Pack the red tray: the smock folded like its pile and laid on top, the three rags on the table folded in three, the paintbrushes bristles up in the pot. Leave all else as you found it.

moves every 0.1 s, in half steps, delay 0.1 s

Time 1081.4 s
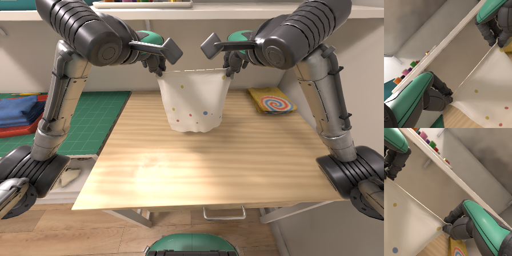C547 R525540342500588547489453588000t515541624i522550626m505548625r487547622l472549609e586567280 L476540342499588547476545414000t514456624i522449626m505451625r487453622l473451609e412567279 E500536

B492540506
L490498498 B490547507
B489551507
B489551508
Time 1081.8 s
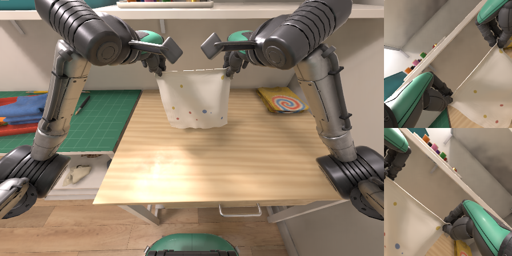C547 R525540342500588547489453588000t515541624i522550626m505548625r487547622l472549609e584567279 L476540342500588547476546414000t515456624i522449626m505451625r487453622l473451609e410567279 E500536

B490549508
B491544507
L502500500 B493536505
B494526504
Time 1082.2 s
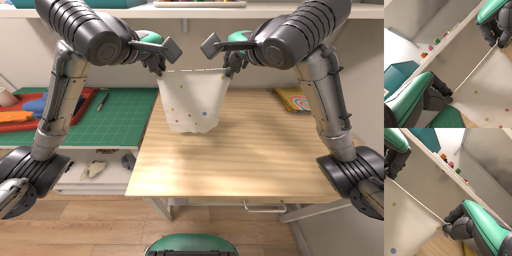C547 R525540342500588547489453588000t515541624i522550626m505548625r487547622l472549609e586567280 L476540342500588547476546414000t515456624i522449626m505451625r487453622l473451609e412567279 E500536

B497514503
B499506501
B500507500
B500514500
